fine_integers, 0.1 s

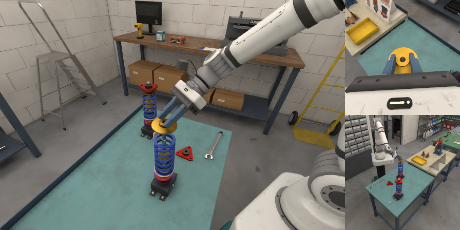R 443 236 348, 11 75 -66, 99 -14 0, 32. Camera 112 446 652, 66 -47 -59, -56 -82 3
44265,23570,34820,-18536,-15991,-8417,3243

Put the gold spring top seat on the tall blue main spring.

44272,23575,33901,-18547,-15982,-8422,9
